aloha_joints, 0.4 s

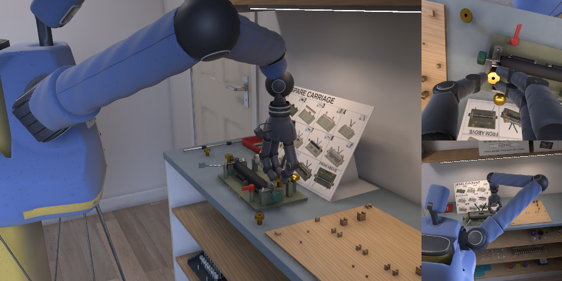R joints 122 44 -119 116 -75 17 48, 687 -256 94, 0 1 -100, -36 93 0, 13, tips 0 -19 176, 15 17 177, -15 17 177. Torso joints 587. Base. Camera 323 -1454 597, 13 94 -30, 99 -15 -5
[2.133, 0.768, -2.075, 2.031, -1.304, 0.304, 0.838, 0.09, 0.000, -0.019, 0.176, 0.015, 0.017, 0.177, -0.015, 0.017, 0.177, 0.587, 0.000, 0.000, 0.000]

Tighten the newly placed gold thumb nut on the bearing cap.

[2.106, 0.781, -2.032, 2.035, -1.338, 0.293, 1.625, 0.00, 0.000, -0.010, 0.172, 0.015, 0.012, 0.175, -0.015, 0.010, 0.175, 0.587, 0.000, 0.000, 0.000]
